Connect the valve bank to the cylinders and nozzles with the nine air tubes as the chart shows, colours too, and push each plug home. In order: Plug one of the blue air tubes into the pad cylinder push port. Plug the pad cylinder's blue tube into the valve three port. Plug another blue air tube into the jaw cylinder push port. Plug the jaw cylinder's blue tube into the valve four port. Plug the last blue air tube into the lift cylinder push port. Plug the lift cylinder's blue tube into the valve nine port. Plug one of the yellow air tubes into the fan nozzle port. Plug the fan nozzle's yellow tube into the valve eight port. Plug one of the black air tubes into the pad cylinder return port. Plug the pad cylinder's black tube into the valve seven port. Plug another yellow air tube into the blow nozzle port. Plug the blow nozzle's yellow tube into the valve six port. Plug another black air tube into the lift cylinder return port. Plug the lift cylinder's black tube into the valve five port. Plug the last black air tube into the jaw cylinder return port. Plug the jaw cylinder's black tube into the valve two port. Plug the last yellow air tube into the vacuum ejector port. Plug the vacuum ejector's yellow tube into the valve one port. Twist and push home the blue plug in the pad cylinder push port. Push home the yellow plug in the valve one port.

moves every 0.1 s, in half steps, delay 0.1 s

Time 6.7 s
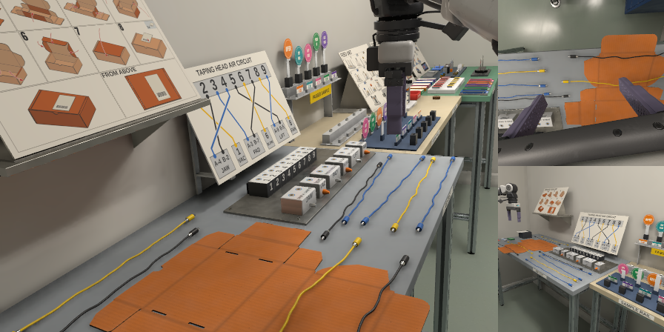C517 R554545438500600500465500406110e567509351

hold
R500494500
R500480500e500482500
R500464500e500464500
R500452500e500452500
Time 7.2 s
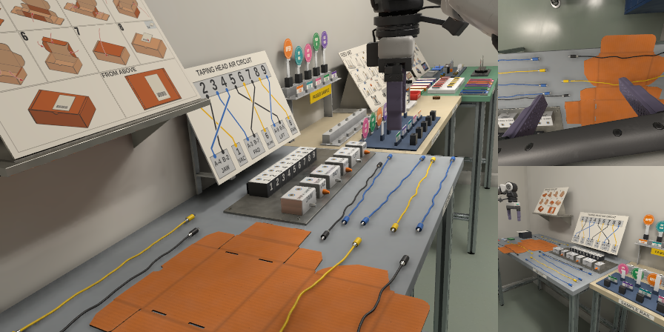C517 R554541438500600500465500406110e567505351

R500452500e500452500
R500456500e500454500
R500472500e499466498
hold
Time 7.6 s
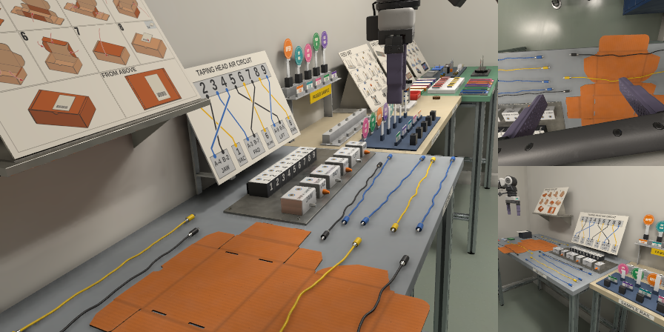C517 R554532438500600500465500406110e567496351

hold
R500500500
hold
hold
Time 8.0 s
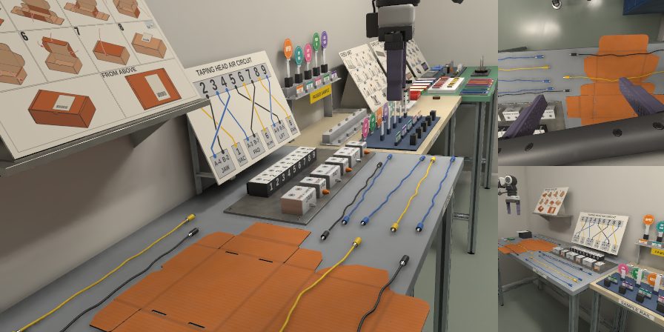C517 R554532438500600500465500406110e567496351

R501510502499492503500
R499526503502482506460
R499550506502466513460
R498568508503450519460e500512493
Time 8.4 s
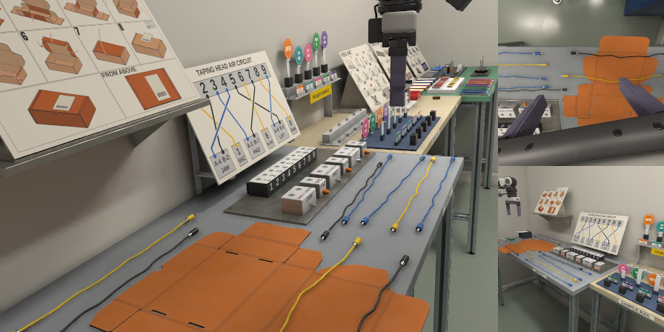C517 R554538438496600500477499403110e569495350

R499588510502436525500e478528507
R499600513499428527500e456536524
R500604514497426528460e449520550
R498604516493424529460e436516570
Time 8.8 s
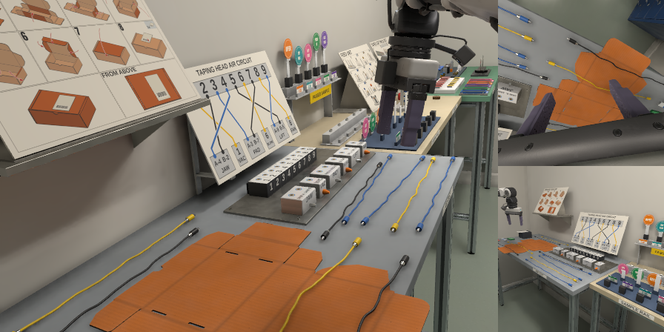C517 R554558441478597492526498403068e561500354

R497604514489424527460e434506596
R495606515486424523468e436500618
R495604515485430521500e442506619
R497598514485440517500e448526615
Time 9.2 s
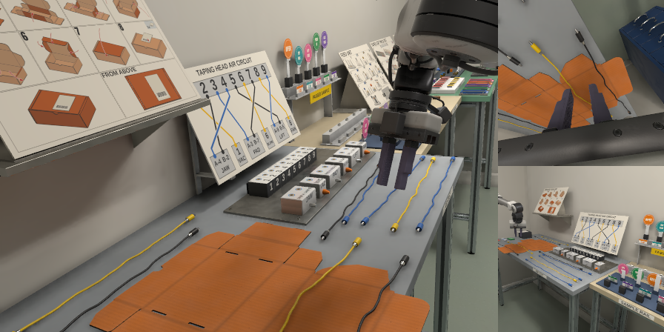C517 R553582444472590466575499434022e548501377

R499586513489456512500e460538588
R498572511493470507500e471542562
R498552508498484504500
R499532506
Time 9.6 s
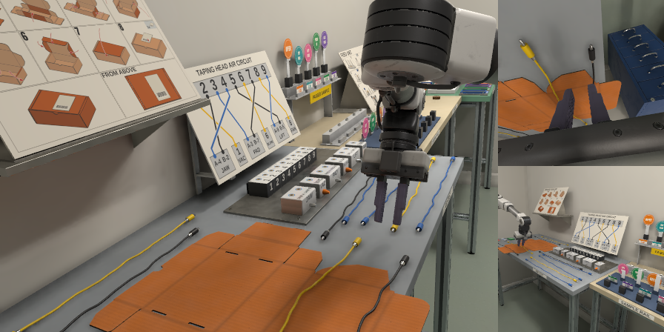C517 R552595446475586457586500449022e541509391

R501514502500500500500
hold
hold
hold
B498495495
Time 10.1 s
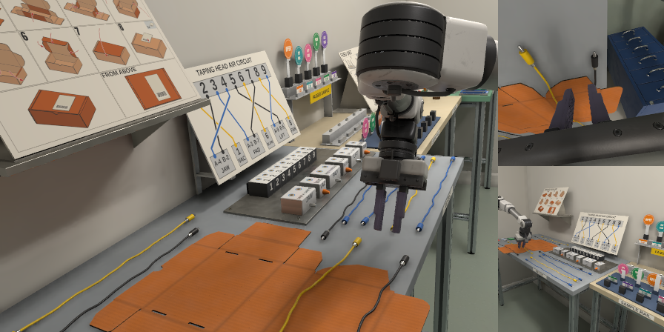C517 R553597446475586457586500449022e541510392

B494487488
B490477479
B486470472
B484465467
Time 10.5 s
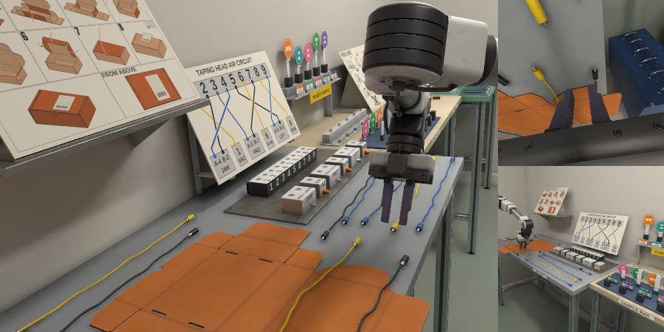C517 R562597459472587458583500445022e548510406

B483463465
B484465466
B486469470
B489476477
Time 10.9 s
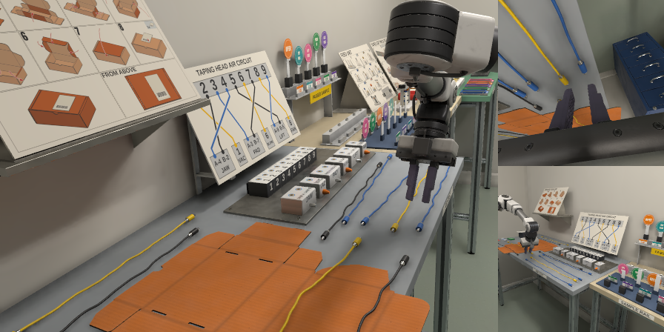C517 R581597482468586461578500437022e562510430

B493485486
B497494494
hold
hold
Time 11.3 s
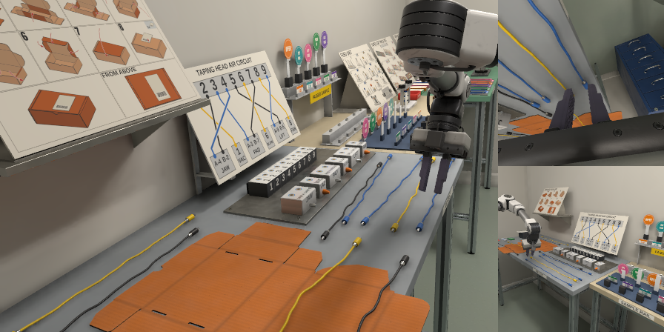C517 R587597487467586462576500435022e566510436

hold
hold
hold
hold
R495492491500496500500
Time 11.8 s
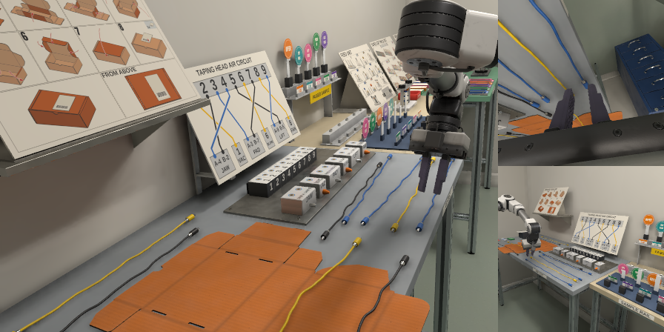C517 R587597487467586462576500435022e566510436

R488484481500490500500
R477480467500482500500
R473484457500480500500
R472496455500482500500
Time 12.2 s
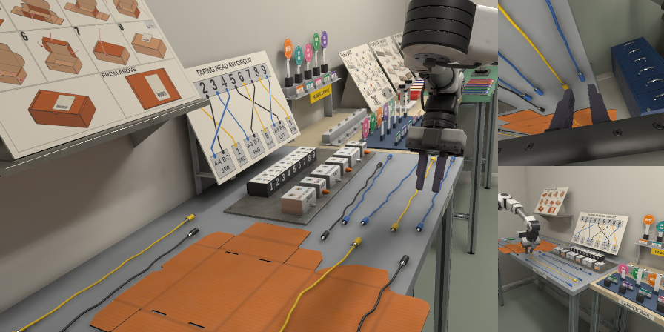C517 R583594481472587459582500443022e567508428

R474510461500486500500
R481520474500490500500
R491522487
R497514494
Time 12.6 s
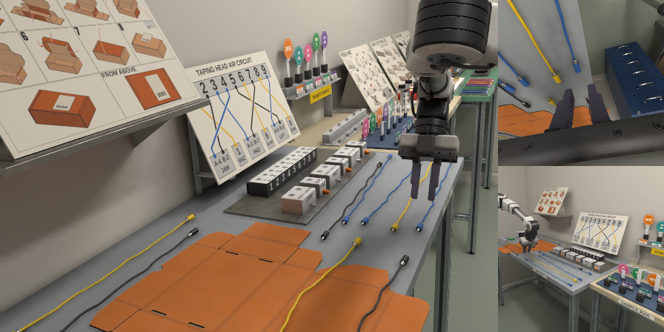C517 R579597475475587457586500450022e568509422

hold
hold
hold
E508497
E527489
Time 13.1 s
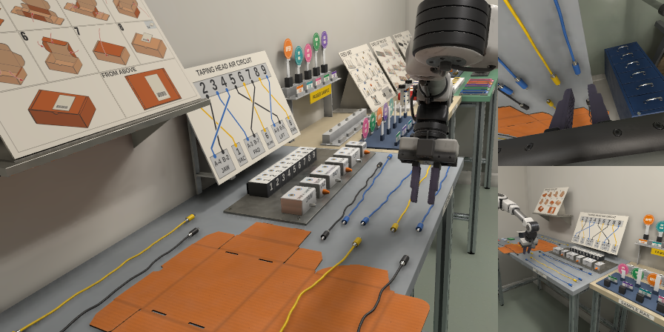C517 R579597475475587457586500449022e568509422

E547480
E554477
E541482
hold
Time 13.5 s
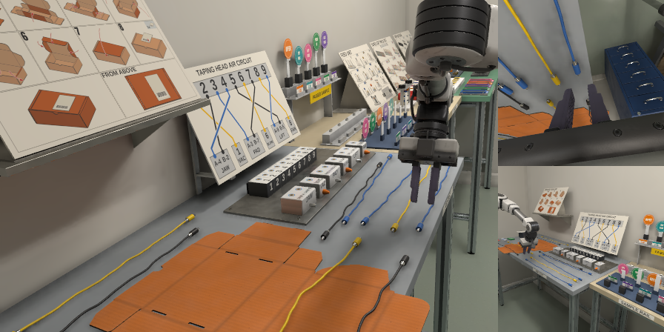C517 R579597475475587457586500449022e568509422

hold
hold
hold
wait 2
R498518501490500506500
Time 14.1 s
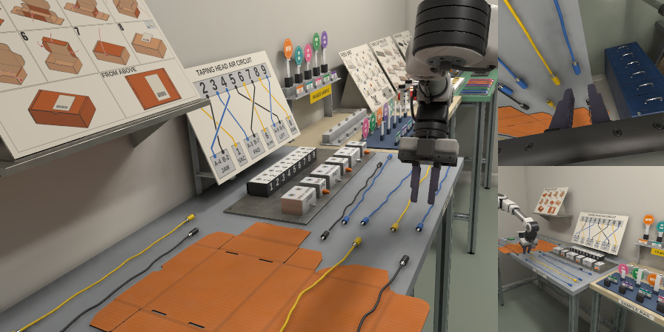C517 R579597475475587457586500449022e568509422

R497536499478500513500
R497554502469502518500
R496558500469502518500
R497546499479500512500
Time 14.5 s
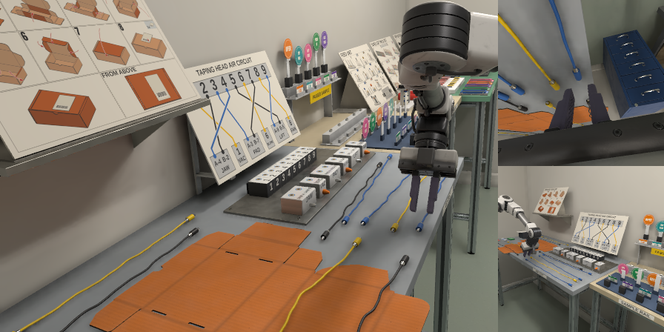C517 R578605475467576444586500449022e565516439

R500526500
R500512500
hold
hold
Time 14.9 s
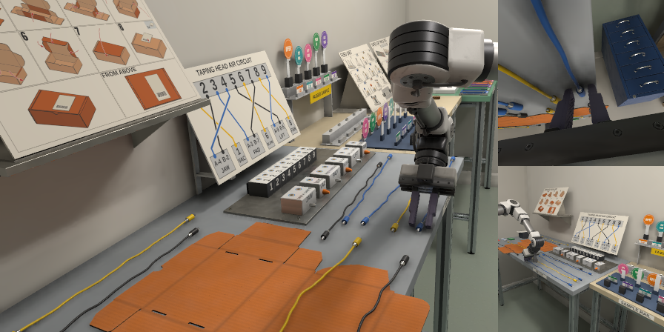C517 R578610475464571439586500449022e564519443

R500502500500500500478
hold
hold
hold
hold
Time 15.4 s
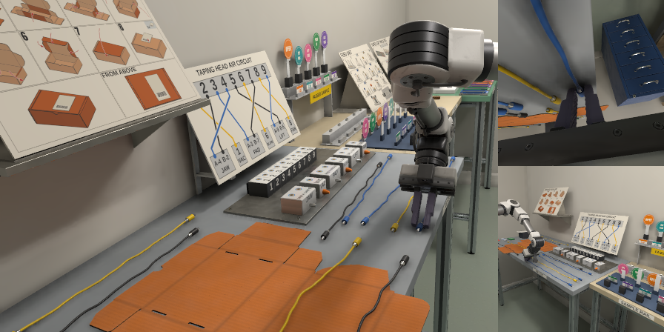C517 R578610475464570439586500449010e564519443

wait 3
R499492498
R496480500502500499500
R487462505506492499500
R475452517511482496500
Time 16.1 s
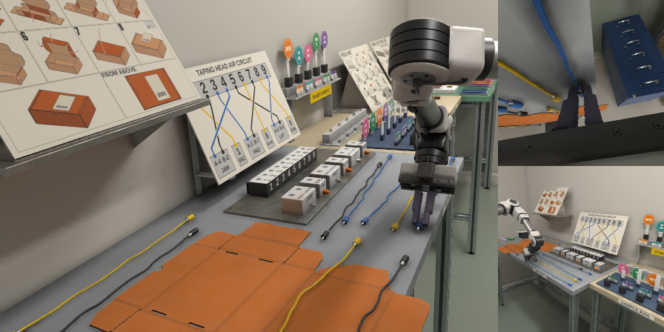C517 R577606475465572440587501451010e565516441

R461448532521468492500e503478445
R452452549531458489500e503488445
R454460564544452488500e502500443
R459470577552448490500
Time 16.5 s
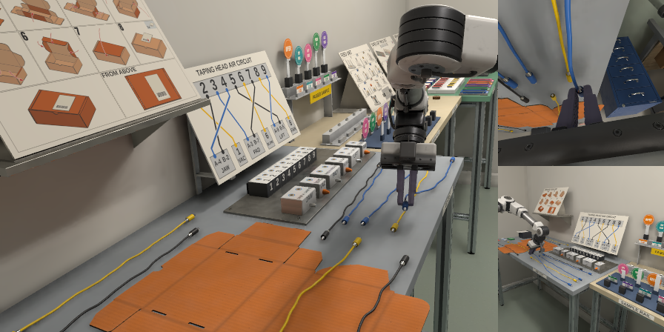C517 R568597485487585450597502477010e566512430

R470478583557446494500
R477482588560446500500
R482482592564448507500
R482482592563448512500
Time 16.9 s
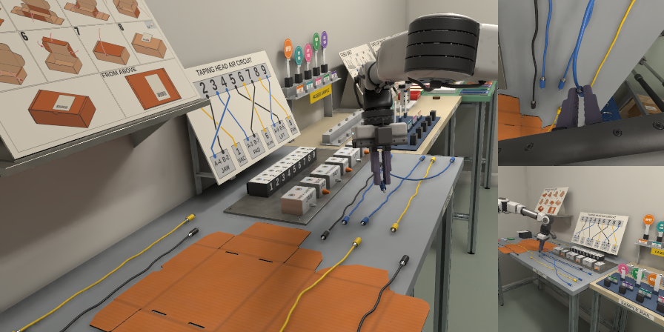C517 R563592503500599487599502516010e566517421

R484484591561448517500
R485486590560446523500
R487486589557446529500e498520489
R487486589554448533500
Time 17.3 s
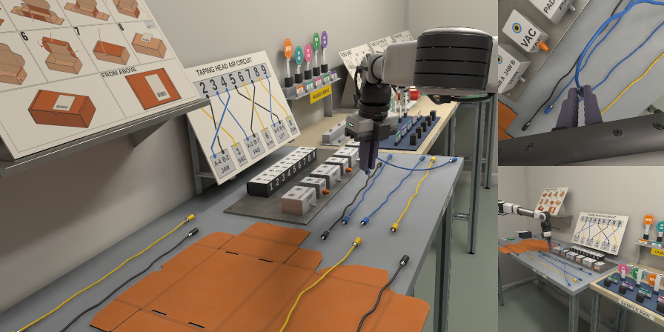C517 R559589521482595525585503553010e566520416

R487490589550450538500
R485494585543454538500
R480500577533464532500
R472506567523474524500
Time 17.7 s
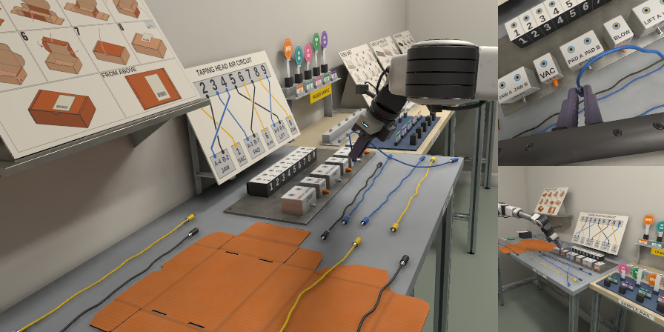C517 R556587536453579540566501575010e564526427

R465514551514484515500
R462518538
R470516524
R482510517
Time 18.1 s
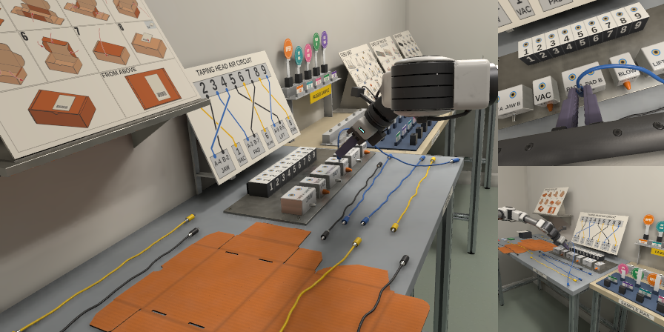C517 R548590546442571540558501582010e563531435

hold
R498502501
hold
R500500500
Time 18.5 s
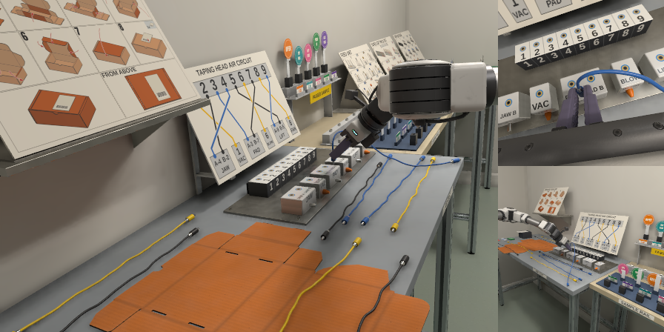C517 R547591547442570541558501581010e563531436

hold
R498500501
R482502501503500501500
R466506501
R457512502
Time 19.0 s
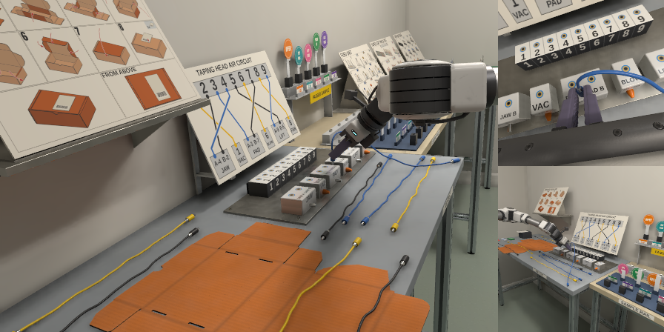C517 R545591547442570541558500581010e563532435

R457516502
R473522502503500501500
R488526500
R497528499
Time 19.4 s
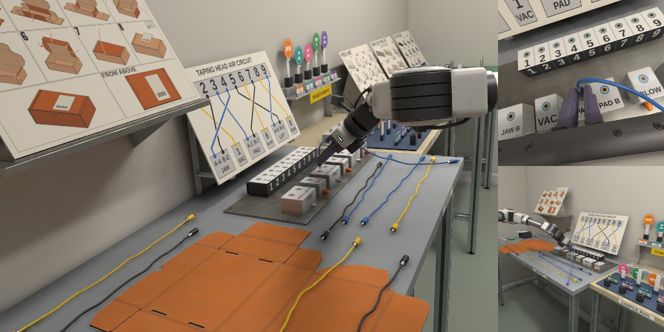C517 R538595548442569542558499581010e563535434

R501528502e500510504
R501530502
R501532502
R501530502
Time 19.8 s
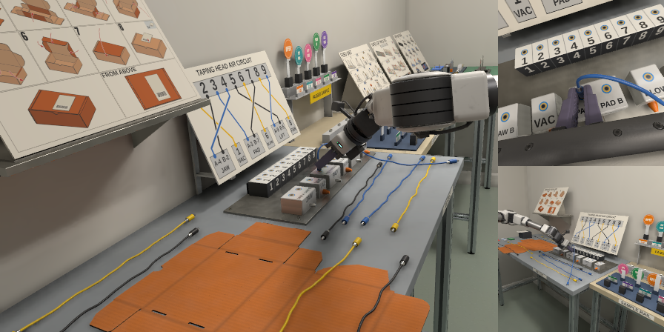C517 R538598548440568543558499581010e563537435

R503522501
R501510502
R501498502
R501496502
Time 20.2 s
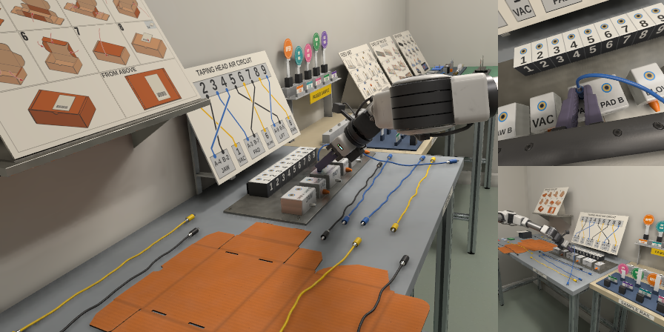C517 R538598548441568543558500581010e563536435

hold
R503496501500500500500
hold
hold
R500500500
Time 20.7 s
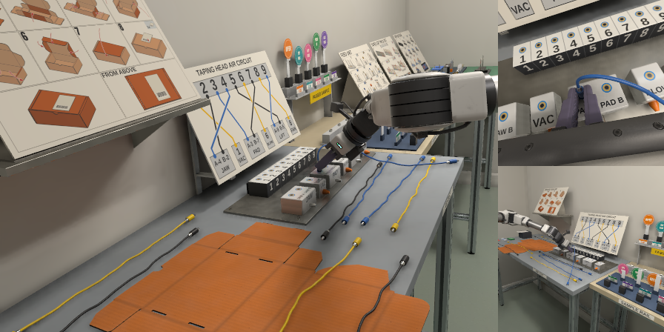C517 R537598548441570542558500582010e563536435

hold
hold
hold
R500500500500500500512
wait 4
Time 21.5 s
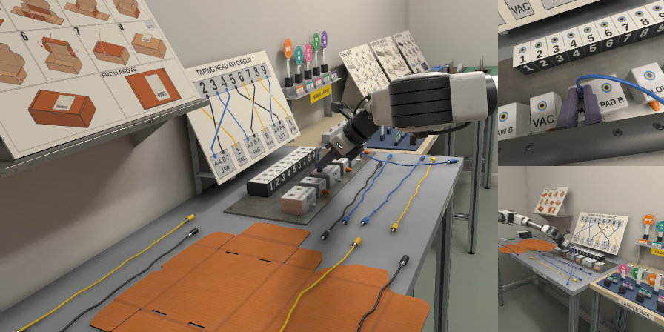C517 R537598548441569542558500582016e563536435

hold
R502500499
R507492496
R513480490
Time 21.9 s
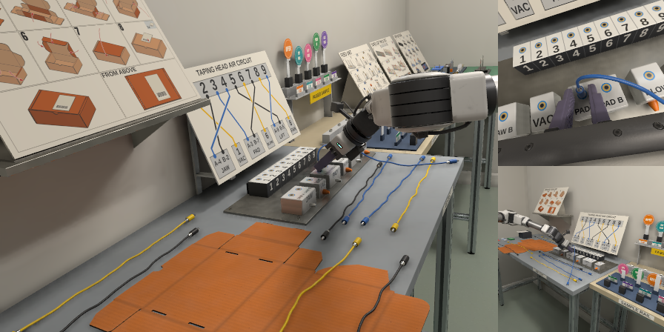C517 R538597548441569542558500581022e563536435

R526460480498500497500
R539440472494500494500
R555422470491498489500
R567416472487496482500e505432493
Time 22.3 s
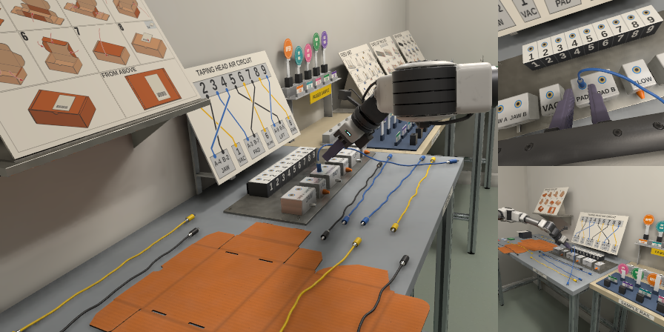C517 R546586542444573539557500582022e563528431

R582434489484490472500e506442529
R596458509480482465500e505460569
R610488533476472456500
R621508548474466448500
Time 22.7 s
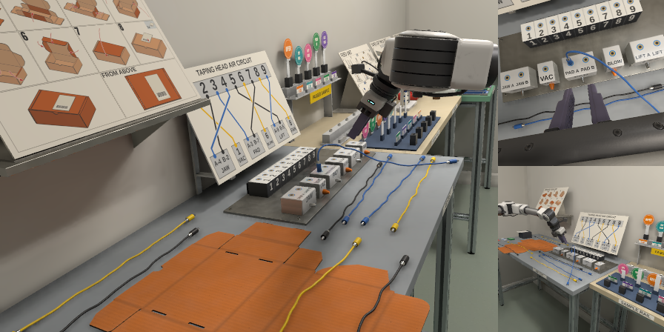C517 R567577545463591520544498590022e564520442

R630520556476462442500
R634522558480462442500
R634522558485462439500
R633522557490462439500
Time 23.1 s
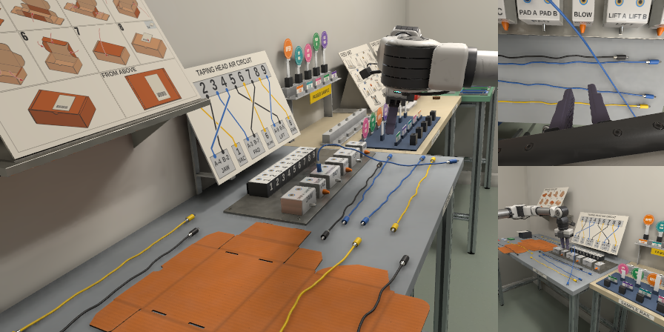C517 R595581556501600501516498599022e568527466

R632524555494460439500
R632524555497462439500
R623530551500466444500
R612536548502472455500
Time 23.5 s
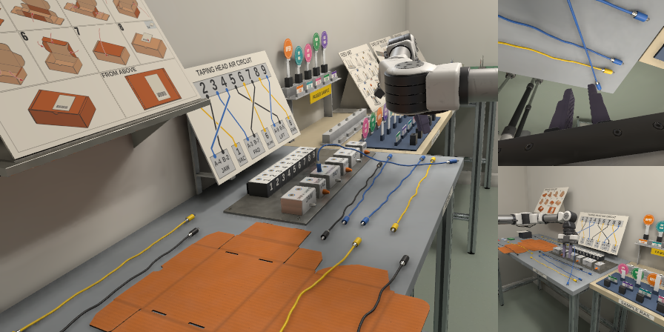C517 R619586566536593503492499600022e573541477

R592540539503480470500e520568518
R572540532504488484500e520552518
R547534521e515532514
R529526513501498497500e511512515
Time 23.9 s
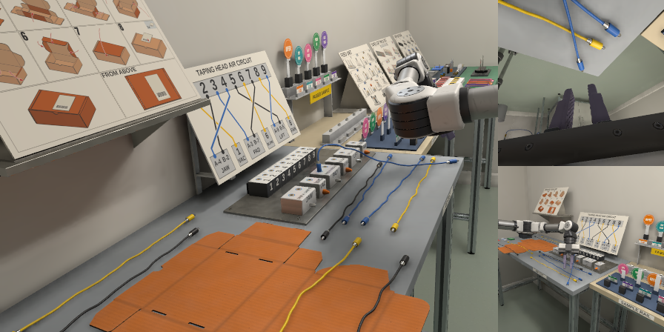C517 R635594573549587509482500598022e577551481

R513514506e505508504
Re501500502
hold
R500500500
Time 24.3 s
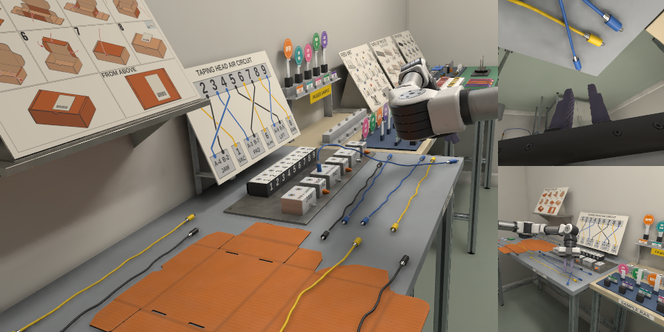C517 R636596573549587509482500598022e578552482

hold
R500510500501500495500
R500522500504500486500
R498540501505500476500
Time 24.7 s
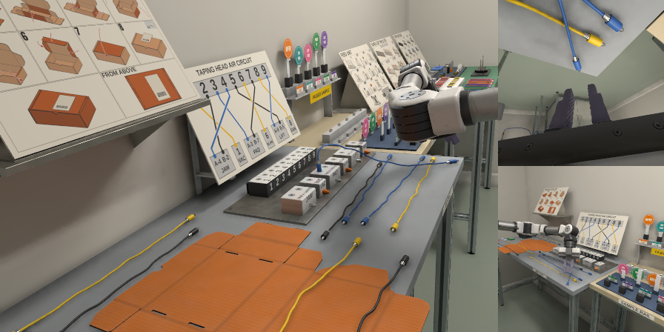C517 R636598573553584510482500598022e578555481

R499554503507498468500
R498558501506498471500
R500550500506498478500
R500534500503498489500
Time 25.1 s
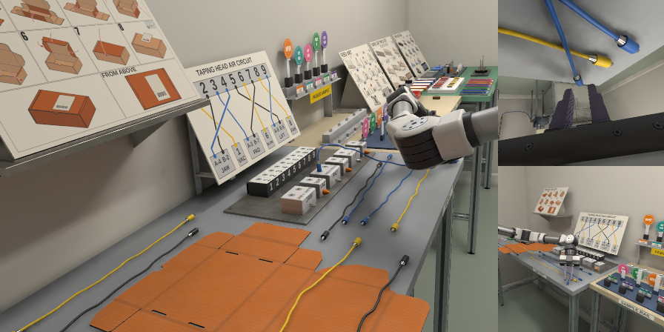C517 R637609573568572513481500598022e580568476

R500520500
R500508500
hold
R500502500500502500478
hold
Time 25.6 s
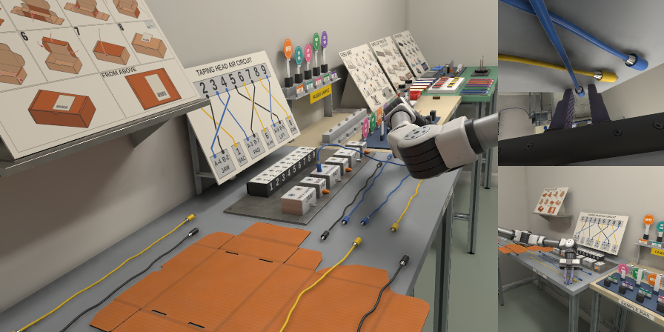C517 R637611573569571514480499598022e581570475

R500502500500500500500
hold
hold
hold
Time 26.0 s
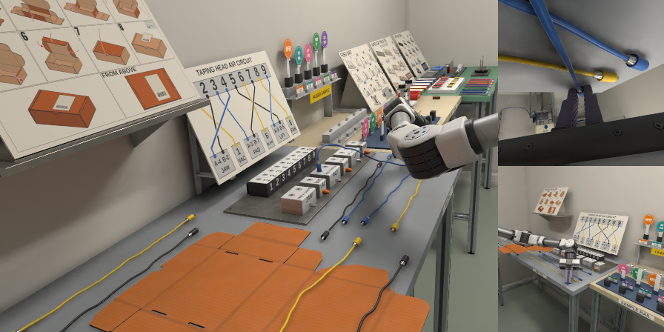C517 R637611573570570514481500598010e581570475

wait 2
R500492500
R498478501499500503500
R484456500500500507500
R466440497496502514500
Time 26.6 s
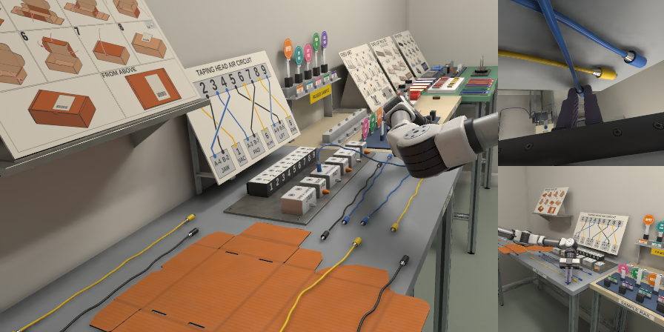C517 R636609573569572514481500598010e579567476

R436426493494504525500
R414422492492504535500e477412509
R396420489493506543500e481402511
R388422487492506546500
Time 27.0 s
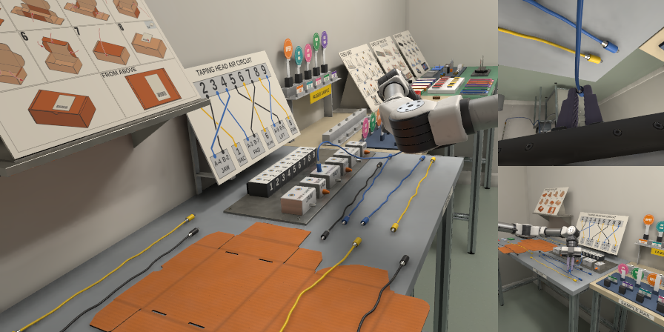C517 R622593572554584510483500599010e575550477

R385422489492506549500
R383422490493506551500
R383424490493508551500
R382426488494508550500
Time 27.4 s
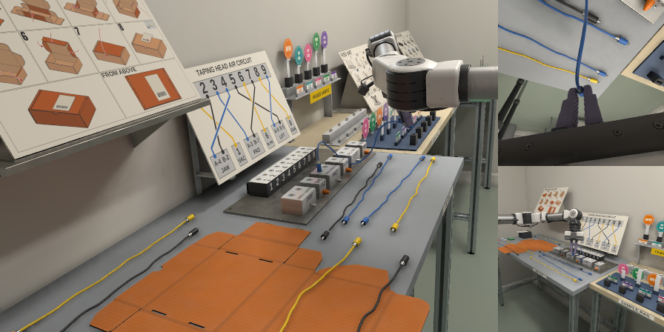C517 R597577570522597503488499599010e574529478

R378436486494506550500
R372448482495506551500
R363468480496506553500
R355482478496506556500
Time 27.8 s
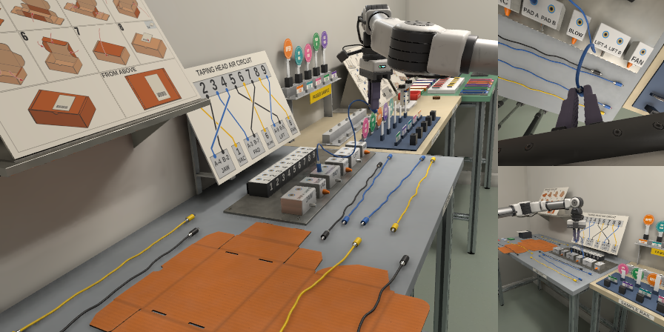C517 R571564567487599500493500600010e575515476

R349494475496506556500
R348500473497506555500
R353508475499508554500
R364516478500508551500
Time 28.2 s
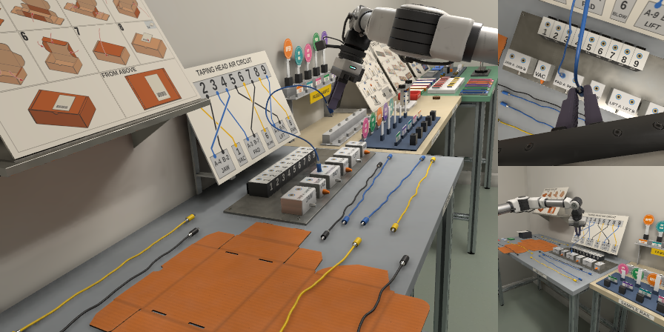C517 R541562562450587498497500600010e573511471

R390536483500506539500
R419558487502504527500
R450578494502502515500
R473584497
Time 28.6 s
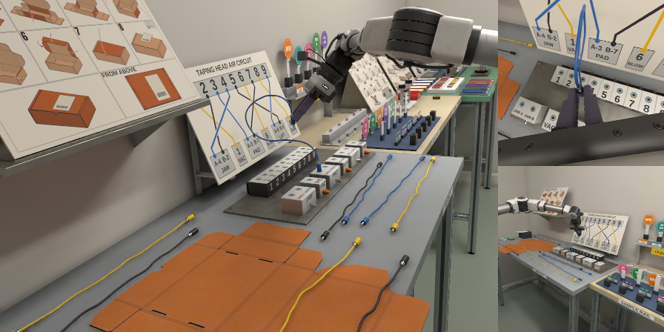C517 R519572558430571501501500600010e571516469

R488566500
R496544500
R498520501
R500508500
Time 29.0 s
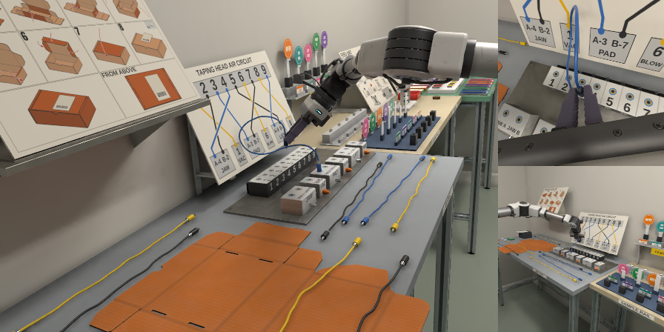C517 R517582558429571501501500600010e570521469

hold
hold
hold
hold
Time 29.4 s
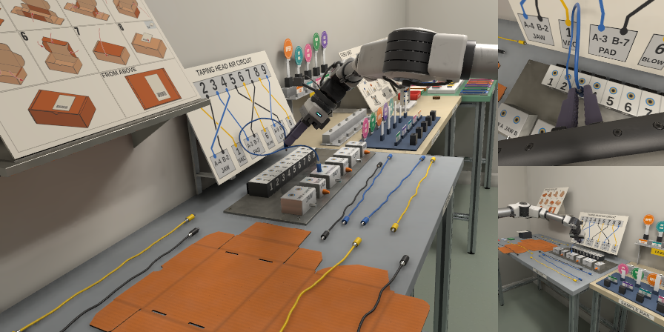C517 R517582558429571501501500600010e570521469

R484506500
R468512500
R451520499
R448528498
